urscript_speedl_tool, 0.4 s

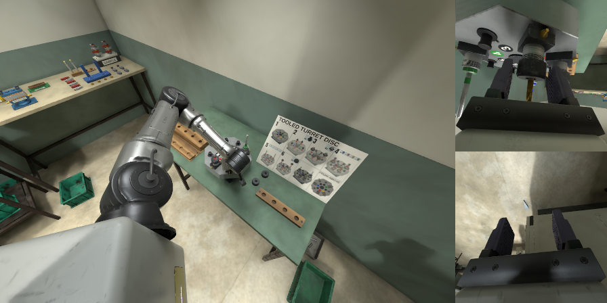R 261 368 -432, 0 100 0, 80 0 -61, 61. L 8 621 426, -17 82 54, -95 0 -30, 53. Base. Head 75 52. Camera 769, 0 78 62, 100 0 0

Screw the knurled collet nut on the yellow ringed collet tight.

speedl(in_tool([0.000, 0.000, 0.000, 0.00, 0.00, 0.00]), a=5) # right
rq_move(91) # right
speedl(in_tool([-0.002, -0.003, 0.001, -1.20, -0.01, -1.70]), a=5) # left
rq_move(111) # left
set_base([0.000, 0.000, 0.000])
set_head([0.00, 0.00])
